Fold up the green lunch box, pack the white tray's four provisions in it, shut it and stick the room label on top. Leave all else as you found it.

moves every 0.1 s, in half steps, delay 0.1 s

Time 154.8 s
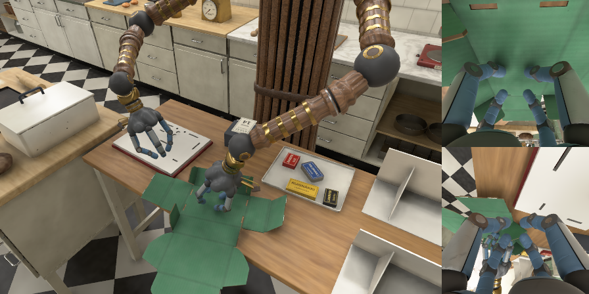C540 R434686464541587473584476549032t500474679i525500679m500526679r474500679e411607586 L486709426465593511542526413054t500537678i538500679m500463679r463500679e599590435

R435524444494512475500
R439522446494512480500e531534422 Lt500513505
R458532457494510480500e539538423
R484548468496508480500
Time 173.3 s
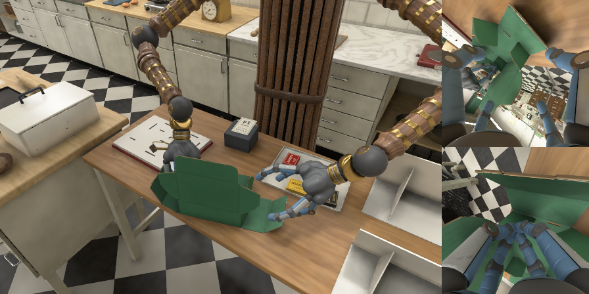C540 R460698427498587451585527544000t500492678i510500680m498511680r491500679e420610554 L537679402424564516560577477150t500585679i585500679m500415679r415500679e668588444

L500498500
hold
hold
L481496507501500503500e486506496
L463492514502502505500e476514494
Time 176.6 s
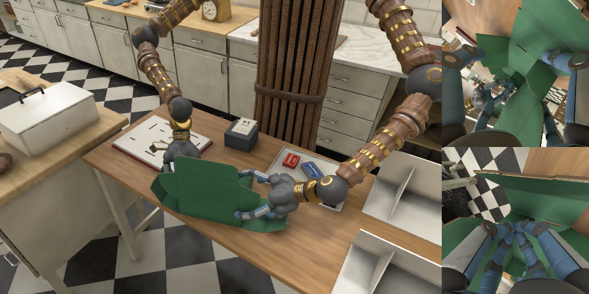C540 R460698427499587451585526545006t500489678i513500680m497514681r487500680e420610553 L518696416426554540546584471143t500578679i585500679m500415679r414500679e644609444

Rt500488500i510500499m502510498r489500498 Lt500533494
R500500500t500486500m503511498r488500498 Lt500534494
R501480503t500490500m502507499r491500500 Lt500535493
R501460507t500498500m501502500r497500501 Lt500536493r503499500
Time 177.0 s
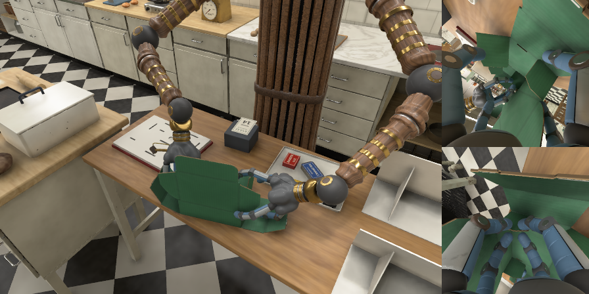C540 R461698427499588452585526545027t500476678i521500679m500523678r477500677e420610553 L518696416426554541546584471145t500579679i585500679m500415679r414500679e644609444

R504448511t500502501m500499501r501500501 Lt500537493
R511448518 Lt500537493r504498501
R529464537498498495500t500502500
R544486557495496491500t500501500m500499500 Lt500538492
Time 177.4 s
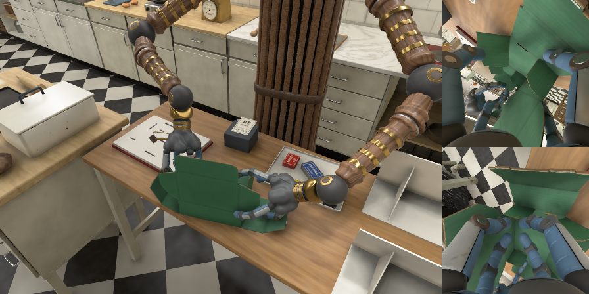C540 R463688430499587451585526545027t500476679i523500679m500524679r477500679e417606555 L518695417426554541546584471146t500581679i585500679m500415679r414500679e644609444

R556500571493494490500 Lt500514499i496500500m500503500r506499500
R560502575493494490500 Lt500502500i491500500m500508500r510500500
R562504576494494489500 Lt500497500i487500500m500513500r515500500
R562504576496494489500 Lt500501500i492500500m500508500r512501500
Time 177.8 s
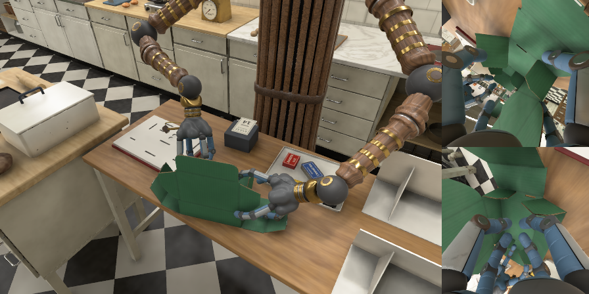C540 R475687446507585447585522547026t500477679i523500679m500523679r477500679e415611569 L519696416426554540546584471137t500577679i579500679m500420679r415498679e644609444

R559504575496494489500 Lt500506500i499500500m500501500r508502500
R553502568495494491500 Lt500509500i505500500m500495500r503502500
R542502554496496494500 Lt500511501i507500500m500494500r501502501
R532504536498496495500 Li506500500m500494500r501502501
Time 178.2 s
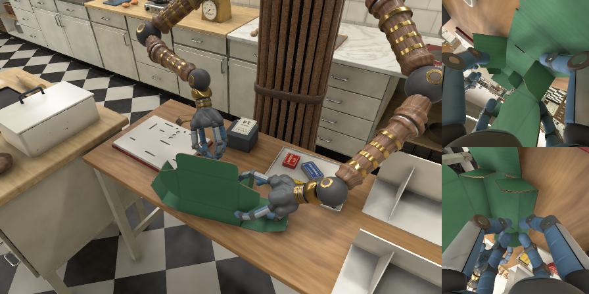C540 R487687461515582444585518550026t500477679i523500679m500523679r477500679e417617584 L518697417426554541545584471131t500573679i577500679m500423679r417499679e644610445

R533512515 Lt500511500i505500500m500495500r501501500
R541520501 Lt500511500r501500500
R559530496 Lt500512500r501500500
R572536495 Li502500500m500498500
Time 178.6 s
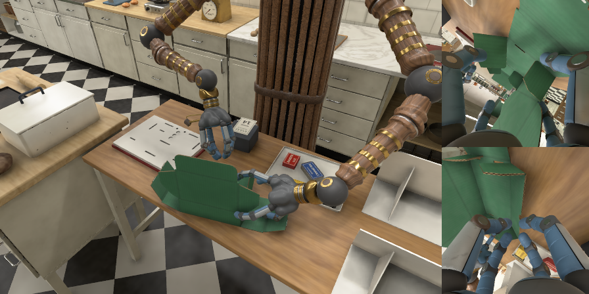C540 R495691464517581444584517551026t500477679i523500679m500523679r477500679e419621586 L518697417426554541545584471137t500574679i582500679m500418679r414500679e644610445

R579538494e551560470
R575538494e554558474
R559544496 Lr502501500
R536548494
